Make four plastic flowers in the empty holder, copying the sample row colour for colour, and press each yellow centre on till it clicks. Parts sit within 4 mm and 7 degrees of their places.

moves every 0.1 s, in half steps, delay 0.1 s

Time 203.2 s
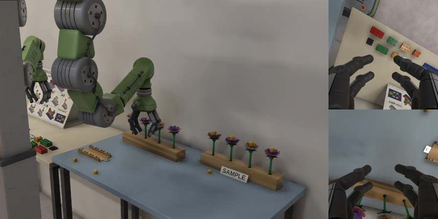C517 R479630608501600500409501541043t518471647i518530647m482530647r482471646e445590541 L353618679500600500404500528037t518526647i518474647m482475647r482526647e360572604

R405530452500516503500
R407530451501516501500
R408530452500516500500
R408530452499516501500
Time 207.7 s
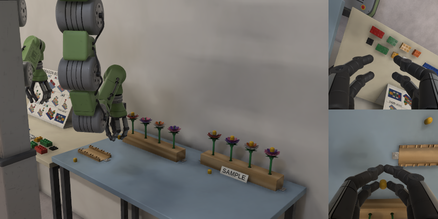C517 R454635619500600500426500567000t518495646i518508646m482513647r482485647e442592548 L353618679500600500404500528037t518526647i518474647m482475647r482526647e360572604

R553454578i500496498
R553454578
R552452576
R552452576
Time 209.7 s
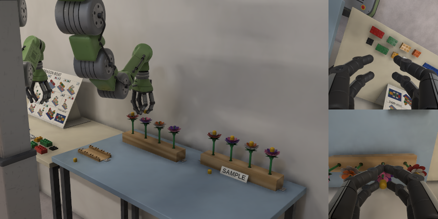C517 R476622653500600500426500567000t518495646i518508646m482513647r482485647e454576581 L353618679500600500404500528037t518526647i518474647m482475647r482526647e360572604

R500526497
R500514497
hold
hold
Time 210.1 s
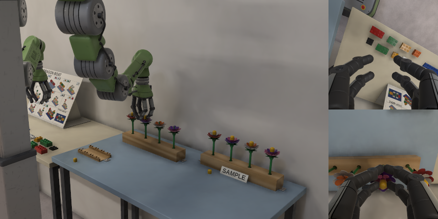C517 R476628653500600500426500567000t518495646i518508646m482513647r482485647e454578580 L353618679500600500404500528037t518526647i518474647m482475647r482526647e360572604

hold
hold
R503498497
hold
R501498496
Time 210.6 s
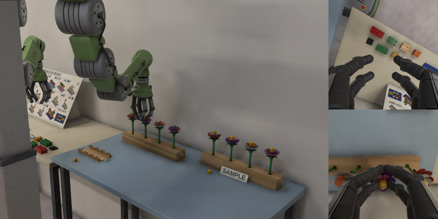C517 R476628653500600500426500567000t518495646i518508646m482513647r482485647e454578580 L353618679500600500404500528037t518526647i518474647m482475647r482526647e360572604

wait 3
Rt500501499i500498499m500495498r500505498
Rt500494500i500504500m500500499r500501499
Rt500486500i500511500m500505499r500496499
Rt500485501i500512501m500507500r500495500
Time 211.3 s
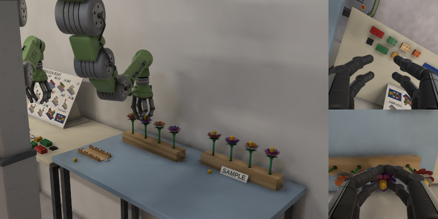C517 R476628653500600500426500567001t518492646i518510646m482514647r482485647e454578580 L353618679500600500404500528037t518526647i518474647m482475647r482526647e360572604

Rt500490500m500507500r500494500
Rm500504500r500497500
Ri500502500
hold
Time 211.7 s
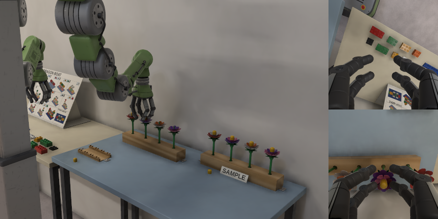C517 R476628653500600500426500567024t518480647i518520647m482520647r482480647e454578580 L353618679500600500404500528037t518526647i518474647m482475647r482526647e360572604

R500490497
R501476499
R501470499
R501472496
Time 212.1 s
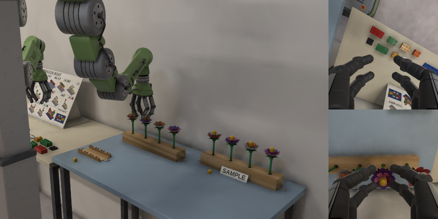C517 R477625653500600501426500567025t518480646i518521647m482521646r482480646e454577580 L353618679500600500404500528037t518526647i518474647m482475647r482526647e360572604

R501480496
hold
R500498497
hold
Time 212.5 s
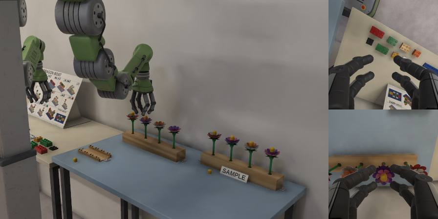C517 R477622653500600500426500567025t518480646i518521647m482521646r482480646e454576581 L353618679500600500404500528037t518526647i518474647m482475647r482526647e360572604

hold
Rt500504500i500494500m500495500r500504500
hold
Rt500504500r500504500
Rt500504500i500494500m500495500r500505500
Rt500504500i500494500m500495500
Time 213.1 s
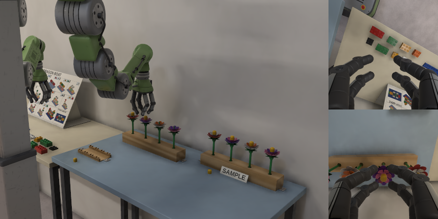C517 R477622653500600500426500567016t518483646i518516647m482516646r482483646e454576581 L353618679500600500404500528037t518526647i518474647m482475647r482526647e360572604

Rt500504500i500494500m500495500r500505500
Rt500504500i500494499m500495500r500505500
Rt500504500i500494499m500495500r500505500
Rt500504500i500495500m500495500r500505500
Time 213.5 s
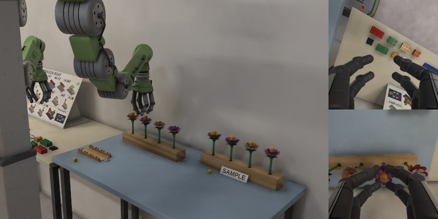C517 R477622653500600500426500567005t518488646i518509647m482511647r482488646e454576581 L353618679500600500404500528037t518526647i518474647m482475647r482526647e360572604

Rt500504500m500495500r500505500
Rt500504500m500496500r500505500
Rt500501499i500498499m500499499r500501499
R500504497t500507497i500489495m500490495r500510495
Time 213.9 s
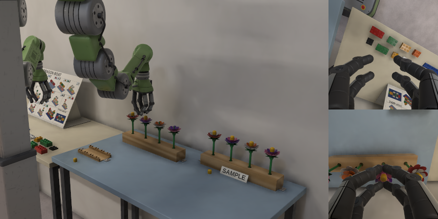C517 R477622653500600500426500567000t518492647i518506647m482507647r482493647e454576581 L353618679500600500404500528037t518526647i518474647m482475647r482526647e360572604

R500516497t500504498i500493497m500493497r500506497
R498524496
R500526494
R500524494
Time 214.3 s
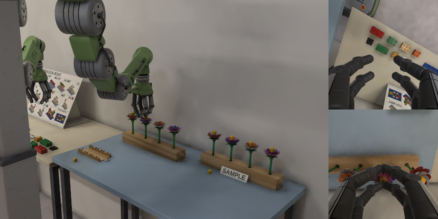C517 R477625653500600501426500567000t518492646i518505647m482506646r482493646e454577580 L353618679500600500404500528037t518526647i518474647m482475647r482526647e360572604

R500534489
R498536487
R498536487t500503499m500495499
hold
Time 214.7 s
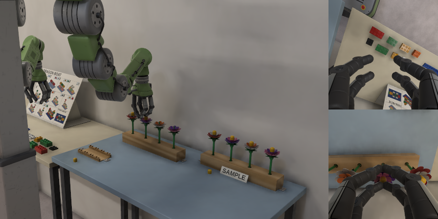C517 R476626653502600503426499567000t518492646i518505647m482506645r482493645e454578579 L353617679500600500404500528037t518526647i518474647m482475647r482526647e360572604

Ri500495498
hold
Rr500505499
hold
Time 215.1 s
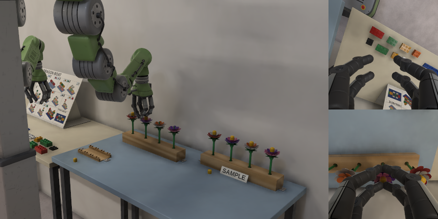C517 R477626654502600504426499567000t518492647i518505647m482506645r482493645e454578579 L353618679500600500404500528037t518526647i518474647m482475647r482526647e360572604

R500528489
R500518492m500495499
R500510494t500503498
R500504497
R500502497
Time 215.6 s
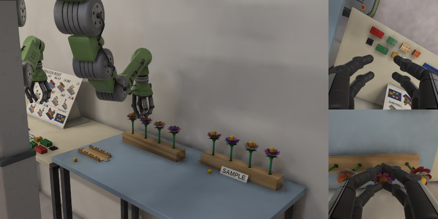C517 R477626653502600502426500567000t518492646i518505647m482506645r482493645e454578580 L353618679500600500404500528037t518526647i518474647m482475647r482526647e360572604

R501500496i500496498
R500498494
R500498494t500502499
R498490496
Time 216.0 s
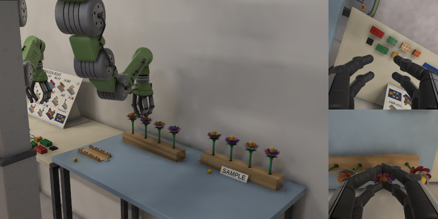C517 R477626654501600501426500567000t518492646i518505647m482506646r482493646e454577580 L353618679500600500404500528037t518526647i518474647m482475647r482526647e360572604

R500478497
R500476497
hold
Rm500496498
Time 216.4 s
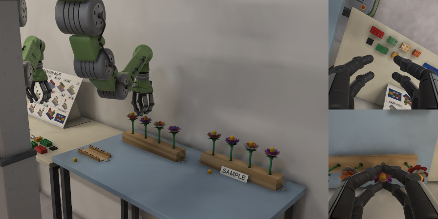C517 R477622653500600501426500567000t518492646i518505646m482506646r482493646e454576581 L353618679500600500404500528037t518526647i518474647m482475647r482526647e360572604

hold
hold
R474508481500484500500t500501499i500498499m500498499r500503499
R447518463500466500500t500495500i500506500m500505500r500495500
